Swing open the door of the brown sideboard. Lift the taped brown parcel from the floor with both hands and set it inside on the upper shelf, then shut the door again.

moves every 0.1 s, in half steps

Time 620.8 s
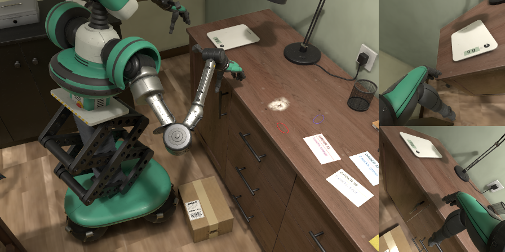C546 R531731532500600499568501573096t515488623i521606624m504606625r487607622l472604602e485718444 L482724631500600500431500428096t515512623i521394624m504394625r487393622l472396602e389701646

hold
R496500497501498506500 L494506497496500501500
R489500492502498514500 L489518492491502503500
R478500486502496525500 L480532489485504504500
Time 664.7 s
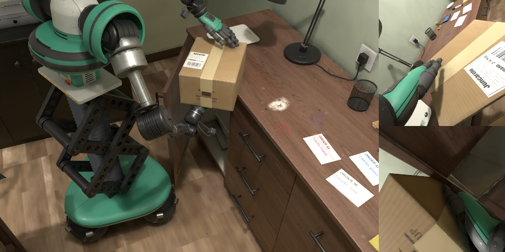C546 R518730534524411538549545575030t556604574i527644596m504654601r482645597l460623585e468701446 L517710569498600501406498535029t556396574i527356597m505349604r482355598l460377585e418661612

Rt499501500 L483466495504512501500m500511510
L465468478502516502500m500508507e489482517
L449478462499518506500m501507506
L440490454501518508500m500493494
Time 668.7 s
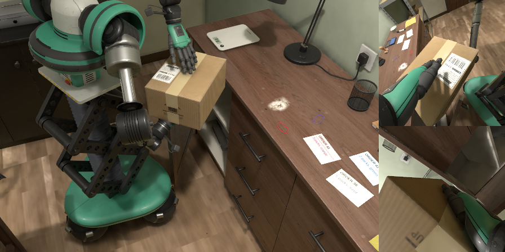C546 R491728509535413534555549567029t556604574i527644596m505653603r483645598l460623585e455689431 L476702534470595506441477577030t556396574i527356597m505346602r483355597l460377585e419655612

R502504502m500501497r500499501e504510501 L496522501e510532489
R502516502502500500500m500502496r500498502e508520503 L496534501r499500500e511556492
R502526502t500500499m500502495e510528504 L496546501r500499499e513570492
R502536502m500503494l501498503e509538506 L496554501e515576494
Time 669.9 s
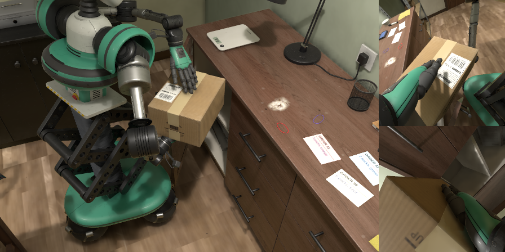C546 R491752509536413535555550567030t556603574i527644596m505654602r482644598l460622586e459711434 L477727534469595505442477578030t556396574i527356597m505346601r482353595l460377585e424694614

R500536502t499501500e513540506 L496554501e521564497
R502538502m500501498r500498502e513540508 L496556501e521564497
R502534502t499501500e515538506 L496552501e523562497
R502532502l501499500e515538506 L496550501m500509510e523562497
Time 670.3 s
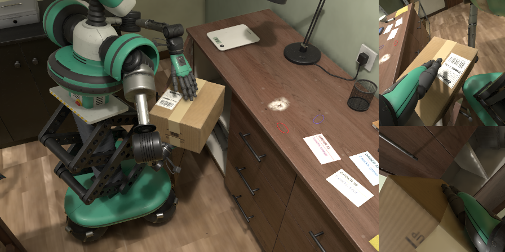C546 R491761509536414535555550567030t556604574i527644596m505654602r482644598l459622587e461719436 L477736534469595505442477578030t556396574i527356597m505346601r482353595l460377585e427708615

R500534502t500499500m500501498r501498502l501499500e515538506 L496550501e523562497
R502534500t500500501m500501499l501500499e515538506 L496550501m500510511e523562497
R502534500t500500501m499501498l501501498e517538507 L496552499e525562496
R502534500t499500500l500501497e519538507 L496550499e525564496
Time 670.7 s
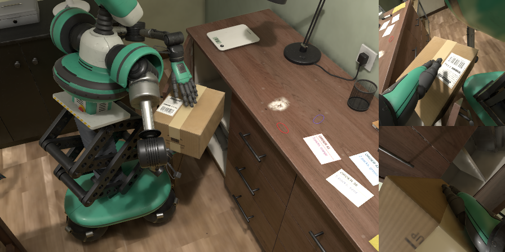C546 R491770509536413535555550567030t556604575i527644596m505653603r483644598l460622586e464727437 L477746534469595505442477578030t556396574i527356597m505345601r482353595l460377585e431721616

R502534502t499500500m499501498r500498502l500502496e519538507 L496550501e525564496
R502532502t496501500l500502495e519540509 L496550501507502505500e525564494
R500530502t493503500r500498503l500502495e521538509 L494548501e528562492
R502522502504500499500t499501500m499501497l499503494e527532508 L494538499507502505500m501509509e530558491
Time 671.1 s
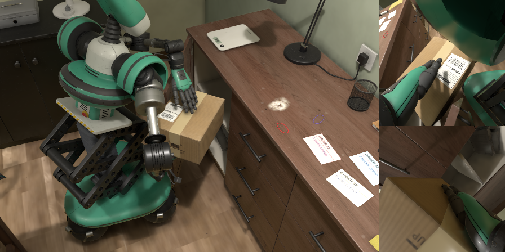C546 R491779509536413534555550567029t554604574i527644596m505654602r483645597l460624584e468736439 L476754534470595505441477578030t556396574i527356597m504346602r482353595l460377585e435735616

R502510502t498501500m499501497l499502495e525522506 L496526499e526544490
Rm499501497r499497503l499503494e518510503 L496514499507502505500e518522487
Rt501499500m499501497r499496504l499503494 Lm502509509
R500490502502500498500i499499501m499502495l499502495
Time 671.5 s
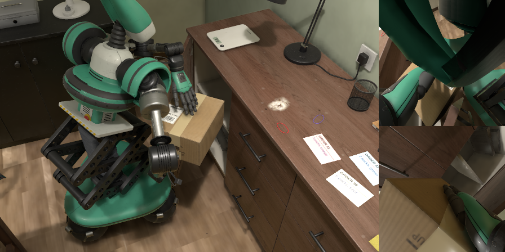C546 R491781509536413534555549568029t551606574i527644596m505655601r483646596l460626582e471738440 L476756535470595506441477577029t556396574i527356597m503347603r482353595l460377585e438741616

Rt505498500m499502495r499496505l500499500 Lm502508508
Rt504498500m498503494l500498502
Rm498503494r499495506l500499502
Rm499503493l500498502 Lm502507507
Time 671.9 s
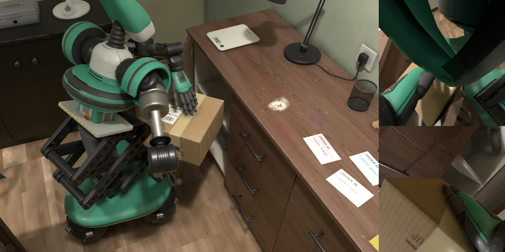C546 R491781509536413533555549568030t554604574i527644596m504655600r483646596l460625583e471739440 L476756534470595506441477577029t556396574i527356597m504347603r482353595l460377585e437741616

R501494504t503499500m501502498r499495506
R507500517504500499500m501498502r498495505l500498502 L502516512m502507507e501488508
R515508531m501495506r498496504 L510524526505500509500m502508508e496478524
R523516546505500497500m501497503 L516532543504498511500e490468539
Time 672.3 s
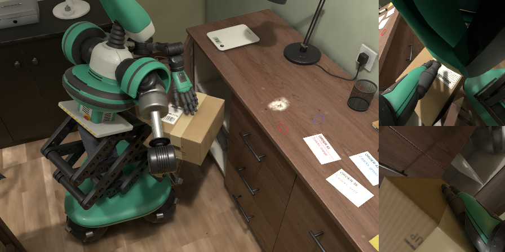C546 R492782512535412532556547568030t556603574i526643597m504654602r482645598l460623585e470741441 L477757536470595506441477577030t556396574i527356597m505346601r482353595l460377585e437740618

R528522555505498497500t500501500m500500499r499496504 L518538551504496511500e487462545
R529526561 L520540556507496509500m501509509r500502502e487456545
R529528561t502500500 L519542558509496509500m500509510e488454539
R527528559t500500501m501501498l501500498 L519542558511496508500r499501501e490468527
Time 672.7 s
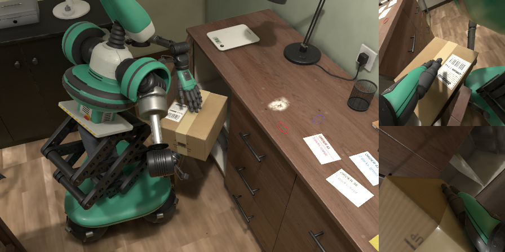C546 R497789523533411531556545569030t558603574i526643597m503653603r482644598l459623586e468752446 L482763546467594505439475575030t556396574i527356597m505346601r483354596l460377585e433732628

R528530557r499497503l501501497 L520542556513496508500r499502502e492486515
R526532557t500499501m501501497l501502496 L520542554515498506500
R525532559t499500500m501501497l501502496 L520542554519498507500m499509509r500503502
R525532559m501501497l500502495 L518542551519498507500
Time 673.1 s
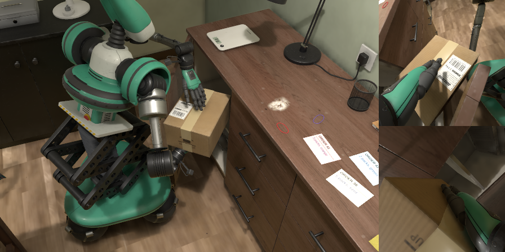C546 R502797534533411531556545569030t557603575i526643597m504653603r482645597l460624584e466763453 L486770557467594510437470572029t556396574i527356597m505347603r482356598l460377585e431731631

R526532557502502500500m501501497r499497504l500503495 L518542551521498507500r501500500
R526532557t499501500m501501496l499502495 L518542551521500507500r500499500
R524532556502502500500l499503494 L520542552523500506500
R524532556500504500500m500502495r499496505l499501496 L519542549523500506500m501507507r500499500
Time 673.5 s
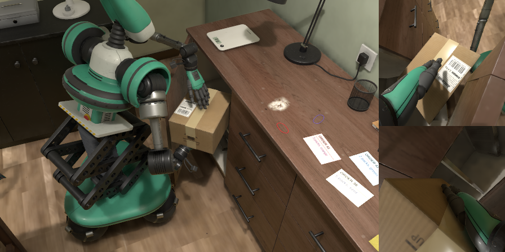C546 R507804544533411531557545569031t556604574i526644596m505655600r482647596l460626581e466772464 L490775566466592518436463568029t556396574i527356597m503348604r482356598l460377585e431730631

R524534554500506502500i501499501m500503494r499496505l500498503 L519544547523500506500m502506506
R522532552502506502500t499500500m499500500r499496505l501496507 L519544546521502505500m502505505
R523530548502506500500t500499500m499497505r499495506l501496507 L518540541521502505500m503504504
R522524540t499500500m499497507 L515534535519502507500
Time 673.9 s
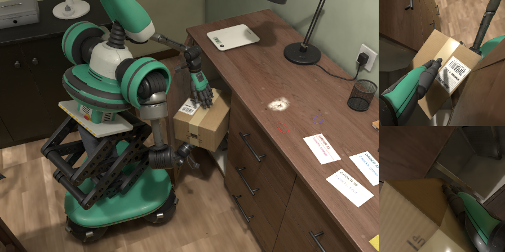C546 R512814556535411529559546566030t554604574i527644596m504656597r482647595l460625582e465780477 L495783576466589530436455562029t556396574i527356597m503348604r482355598l460377585e432730630

R519518533500502498500i501499502m500499503r499495506 L514530528517500507500m503504504
R516510525t502500500i501499502m500498502r499495505l500498503 L509526522513500506500m504505505
R512502516 L503520517
R507496507i500498502m500495505 L500514510507502505500
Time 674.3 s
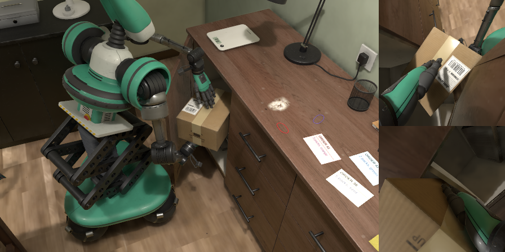C546 R515818561535411530560546566030t557604574i527644597m504654602r482646596l460624584e466783484 L498787581466587535435451559030t556396574i527356597m504346601r482355598l460377585e433730629

Ri500497503m501499500r499494506l500497503 Lm503506506
Ri500498502m501496504
Ri499500500m501500499l500498501 Lm502506507
Rm501500498r500495505l500498502
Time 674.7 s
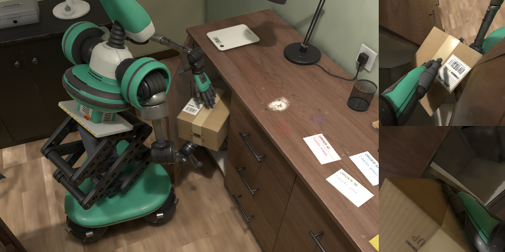C546 R515818561535411530560546566029t557604574i527643598m504653603r482644598l460623585e466783485 L499787581467587536435451559030t556396574i527356597m505345600r482355598l460377585e433730629

Ri500500499m501501497 Lm501507508
R502492502500500500500t499500501m501500497l501497503
R505496505497500504500l501498502 L497512506m501508509
R507502507493500509500m501498499r501495505 L499516508507500509500
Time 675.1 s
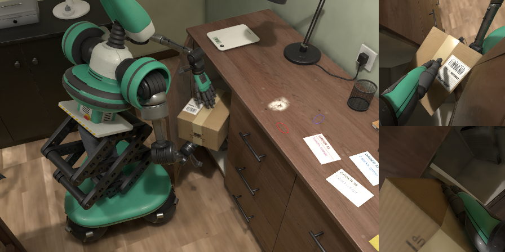C546 R516819561537413532559549564029t557604575i527643597m505653601r481644598l460623585e466783484 L499787582467587536435451559030t556396574i527356597m503346601r482355598l460377585e433730629

R510508512488502514500t500499500i500501500m500500499l501497503 L499516508
R514514512483502520500m500501501r501494506l501497503 L499514508
R516522515476502525500t499500500r501497503l500500501 L498512510505500507500m505507507
R518530517471500530500r500502498l500502499 L498506510m506507507
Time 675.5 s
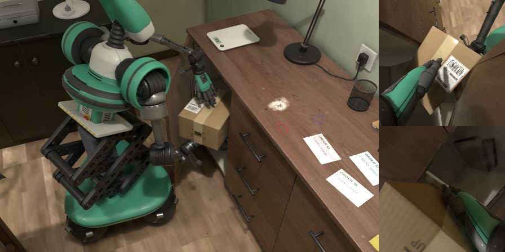C546 R518823564546422542554562557030t556603575i527644597m505654601r482639603l460621587e465782481 L500788583467587536435451558030t556396574i527356597m501346601r482355598l460377585e433730629

R519534521468500534500t499501500r500505496l500502498 L497492506m507507508
R521534523468500534500t500501500r500504496l500501498 L494480499m507508509
R522534528473500530500r500503497 L493474495m507507507
R523530534478500523500 L495472493501502504500m503506505
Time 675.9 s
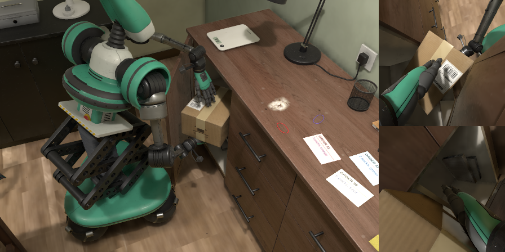C546 R523830570559440554540580544030t556604575i527644597m505653602r482644598l460622585e464781478 L499784583464585538436448557026t556396574i527356597m508354610r482355598l460377585e433728629

R523516546485500516500 L497472493m499497496
R524504552492498511500 L497474493m496493493
R526500555 L495474493m496492492
R530502553497500504500 L495474493
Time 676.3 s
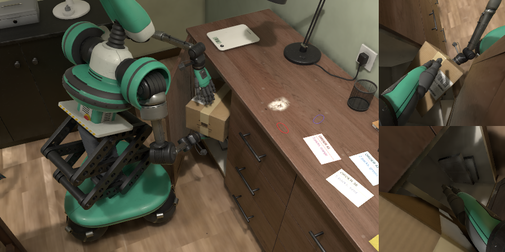C546 R527832579561446557536584541029t555604575i527644597m505653602r482645597l460622585e465783484 L498780582464585538437448558029t556396574i527356597m505348604r482355598l460377585e434726629

R530502555 L497474491
R528500555 L497476491500502500500
R528498553 L495476491e502482502
R525498548 L495480491e501476504
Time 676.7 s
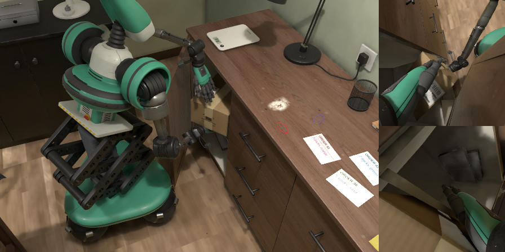C546 R534832591562446557536584541029t555604575i527644597m505653602r482645597l460622585e468785494 L497774580464585538438448558030t556396574i527356597m504347602r482355598l460377585e434724628

R520498540 L495484493e502474502
R512500528 L497490495e500482500
R508498513 L498494498e500488500
hold
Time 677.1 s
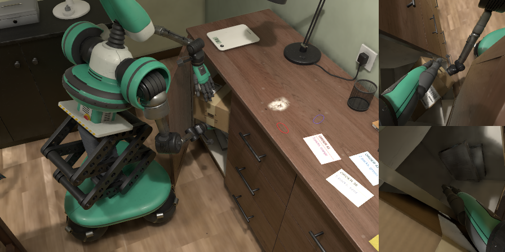C546 R536832596562446557536584541029t555604575i527644597m505653602r482645597l460622585e470786500 L497773580464585538437448558030t556396574i527356597m504347602r482355598l460377585e435720629

hold
hold
hold
hold
R502504502
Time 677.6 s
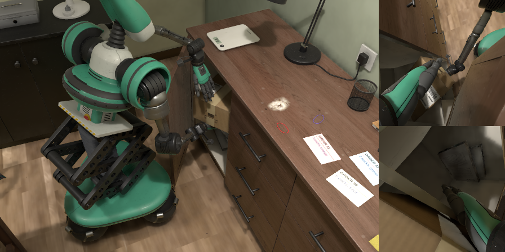C546 R536832596562446557536584541029t555604575i527644597m505653602r482645597l460622585e470786500 L497773580464585538437448558030t556396574i527356597m504347602r482355598l460377585e435720629

R504510503500502500500
R502520500
R499526496498502502500 L498498498
R493530491496500501500
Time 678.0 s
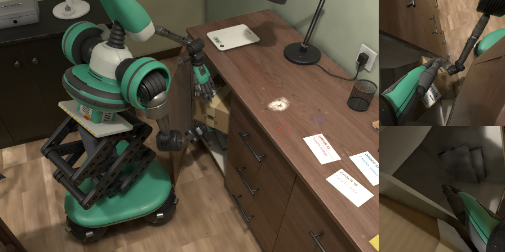C546 R536836596562446557537584540029t555604575i527644597m505653602r482645597l460622585e471786503 L497773579464585538437448558030t556396574i527356597m504347602r482355598l460377585e435720629

R483528481496498499500
R468510459499490492500
R453486436502484486500
R439470422505480481500 L500498500
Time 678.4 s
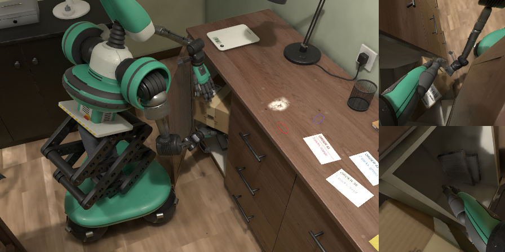C546 R529837587554443561539582543029t555604575i527644597m505653602r482645597l460622585e471785496 L497773579464585538437448558030t556396574i527356597m504347602r482355598l460377585e435720629

R432462418507478481500
R426460418507478483500
R426456419506480485500
R423452423506484487500
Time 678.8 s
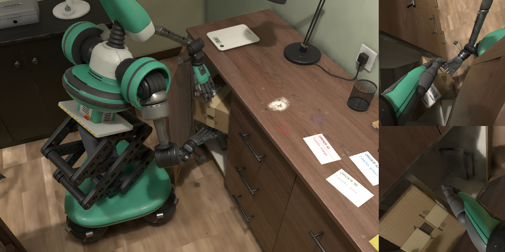C546 R514829571539435565540576551029t555604575i527644597m505653602r482645597l460622585e471779477 L497773579464585538437448558030t556396574i527356597m504347602r482355598l460377585e435720629

R425446425508486487500 L498498502
R427436434510488487500 L491488509500496500500
R432426445514490488500 L483474518498490502500
R443410463519492485500 L471458528498484502500
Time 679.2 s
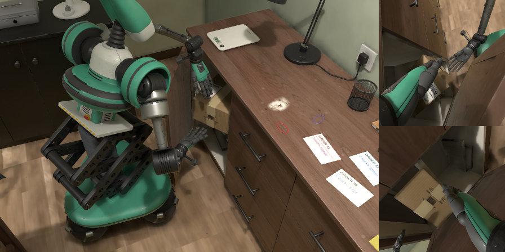C546 R499816558529428563541569559029t555604575i527644597m505653602r482645597l460622585e470770462 L494769582462585536435448556030t556396574i527356597m504347602r482355598l460377585e433719631

R459404479521494481500 L462450537497480504500
R485428504517496484500 L457444540495478503500
R510462526511498492500 L457442540495478503500
R527486547505498495500 L457442540498478502500
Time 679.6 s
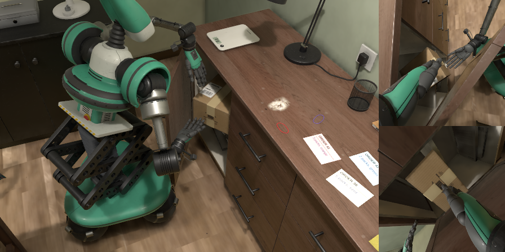C546 R497803560522420556545559567029t555604575i527644597m505653602r482645597l460622585e471767459 L486758589456586527428449547030t556396574i527356597m504347602r482355598l460377585e426716639

R535496560503498496500 L458446538498478502500
R536500566502498498500 L458448536498478502500e457476532
R536498568 L458446538498478502500e457474530
R532498566500498500500 L456444538498478500500e453476529
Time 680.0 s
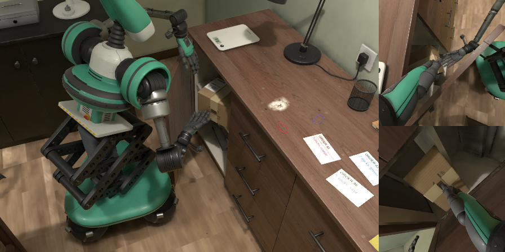C546 R504803573520419556545558568029t555604575i527644597m504653602r482645597l460622585e474773467 L477748596453586519422449536030t556396574i527356597m504347602r482355598l460377585e417712646

R531500562 L451446539498478500500e449482528
R533498562 L449446539498476500500e445480526
R533498560 L447450538498476500500
R533498560 L445454538500476500500
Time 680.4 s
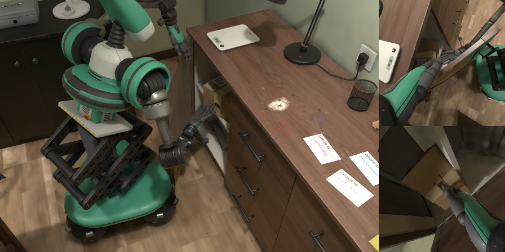C546 R511803585519419556544558568029t555604575i527644597m504653602r482645597l460622585e476777476 L467737604451587510416451523030t556396574i527356597m504347602r482355598l460377585e405708651

R533498558 L441458537502476502500
R535498558498502502500 L436470536503474507500e432468518
R534498554 L432488532505476509500e431468513
R533498548498502500500 L441518517508482513500e452486509
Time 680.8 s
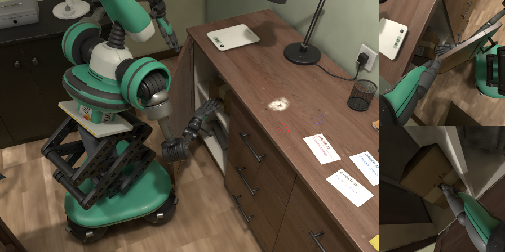C546 R517803596520420556544559567029t555604575i527644597m504653602r482645597l460622585e478781485 L453733611447585503415447508030t556396574i527356597m504347602r482355598l460377585e392703655

R524496538498502500500 L455544501509490518500e483506503
R503500507i500499500 L474562486509496518500e508516501
R480502475500500502500 L489562482508500513500e518518499
R464502456500498500500i500500499 L495548483505504509500e516512499
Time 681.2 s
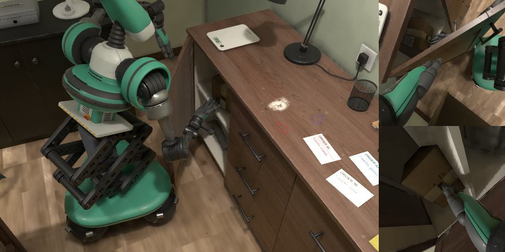C546 R517803596521421557544560567029t555604575i527643597m505653602r482645597l460622585e478781487 L448744608438578507422438502030t556396574i527356597m504347602r482355598l460377585e391706655

R464498456502496500500 L498532488503504505500e514510498
R476500470 L499516492502502502500e508506499
hold
R498498498
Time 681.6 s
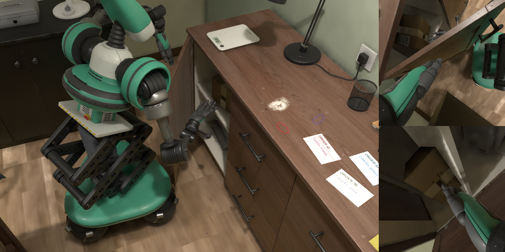C546 R513803592520420557543559568029t555604575i527643596m505653602r482645597l460622585e477780481 L448747607437577508423436502030t556396574i527356597m504347602r482355598l460377585e393707655

L500500500
hold
R496500487
R490502462502502498500
R481504430503502496500 L498498498
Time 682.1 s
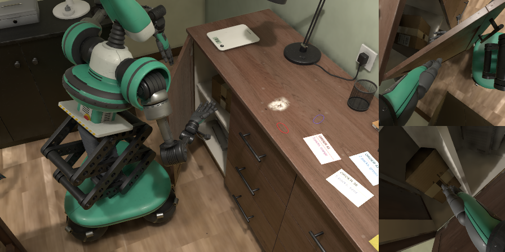C546 R512803588520420556544559568029t555604575i527643596m505653602r482645597l460622585e476779479 L448747607437577508423437503030t556396574i527356597m504347602r482355598l460377585e393707655

R472506405505502495500
R471506390505502495500 L496498497
R469504386
R467502388503500496500
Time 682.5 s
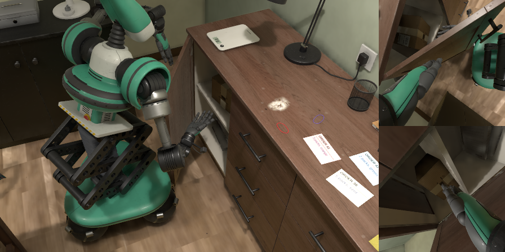C546 R507804568519418555546556568029t555604575i527643596m505653602r482645597l460622585e475772467 L448747607437577508423437503030t556396574i527356597m504347602r482355598l460377585e393707655

R467502388503500496500
R467502386
R467502386
R467500388 L502500498500500498500
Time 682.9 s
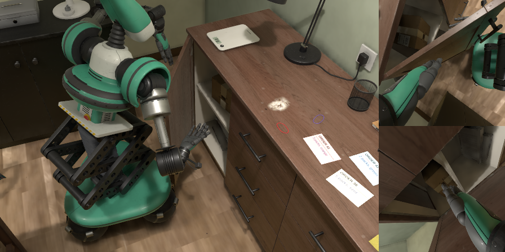C546 R501805548518418554547556569029t555604575i527643596m505653602r482645597l460622585e475763456 L448747607437577508423437503030t556396574i527356597m504347602r482355598l460377585e393707655

R467498388 L507502497
R467496386500500502500 L515502494499498496500
R467496386497498504500 L523504494499496494500
R469496390497498504500 L530504492497496491500
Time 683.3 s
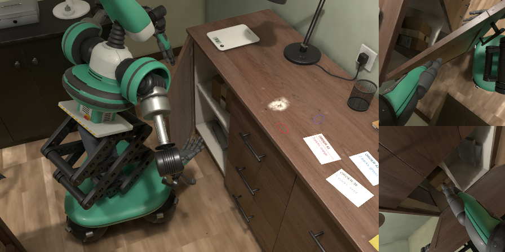C546 R494804522519419556546557568029t555604575i527643596m505653602r482645597l460622585e475753448 L451748606439579507421439502030t556396574i527356597m504347602r482355598l460377585e394707655

R471496398497498504500 L532506491498496490500
R480496424499500504500 L532506491498496490500
R490496460 L530504491500496490500
R498498490502500500500 L534504491500496490500
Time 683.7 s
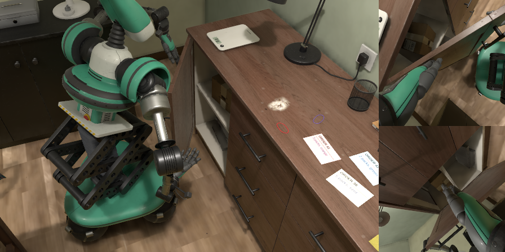C546 R489804507520420557544560567029t555604575i527643596m505653602r482645597l460622585e475748445 L457749604444583504417444500029t556396574i527357597m504348603r482355598l460377585e397708654

L537506494498496490500m500498498
L539508494498494490500m500499499
L543508495498494488500
R500500500 L545508495498492488500
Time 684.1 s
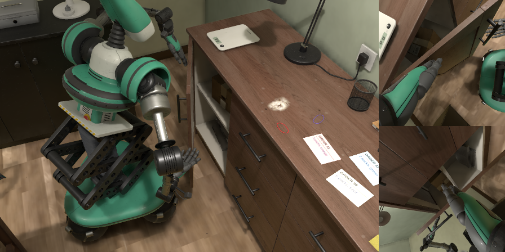C546 R489804507520420557544559568029t555604575i527643596m505653602r482645597l460622585e475748445 L465751603450587501413450498029t556396574i527357597m504347602r482355598l460377585e401709653

L547508497498492488500
L547508499498492488500e515500494
L544508501498492488500
L540506504500492488500
